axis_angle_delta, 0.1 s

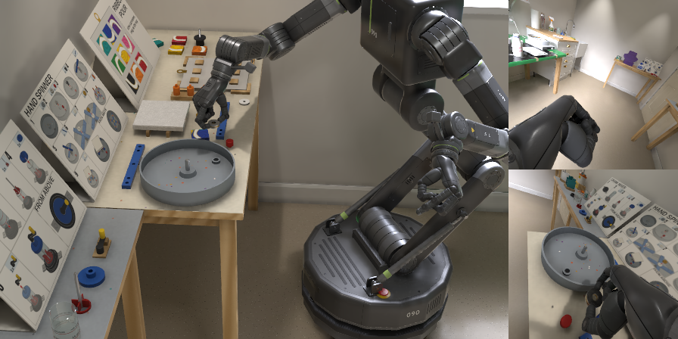R 577 -21 75, -6 15 -99, 93 36 0, 17, tips 17 25 106, 17 69 107, 6 45 63, -10 42 56, -22 42 51. L 291 609 164, 80 19 -57, 23 -97 0, 0, tips 21 -44 81, 17 -48 124, 6 -44 74, -10 -41 66, -22 -39 60. Base. Camera 1073 1682 1162, -28 -77 -57, -94 34 0

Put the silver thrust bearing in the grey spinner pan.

right position: -0.1 0.0 0.0; rotation: -0.88 -0.22 -0.42 0.1; gripper: 0.2; thumb: 0.0 0.5 -0.2; index: 0.1 -0.5 -0.2; middle: 0.0 0.0 0.0; ring: 0.0 0.0 0.0; little: 0.0 0.0 0.0
left position: -0.1 0.0 0.0; rotation: 0.73 -0.68 -0.06 0.1; thumb: 0.0 0.0 0.0; index: -0.1 0.0 0.0; middle: 0.0 0.0 0.0; ring: 0.0 0.1 0.0; little: 0.0 0.0 0.0
base: 3.3 4.1 1.9
